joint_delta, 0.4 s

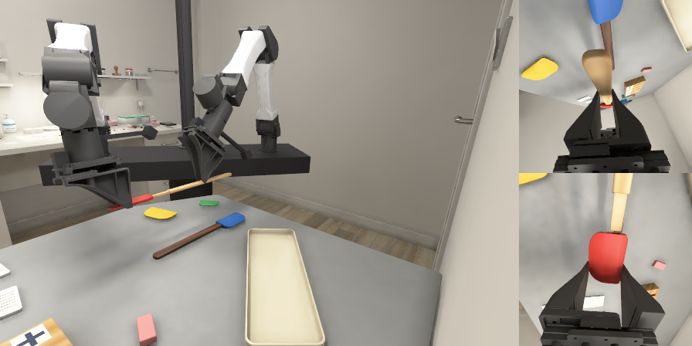R joints 13 45 66 57 85 71, 527 -136 118, 18 14 -97, 82 53 22, 49. L joints 38 17 116 2 86 -23, 429 24 125, 52 -48 -71, 81 53 24, 18. Camera 1079 -9 346, -92 25 -30, 25 97 3

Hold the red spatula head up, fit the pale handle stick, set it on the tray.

R509500500499501500488 L500500500501499500490
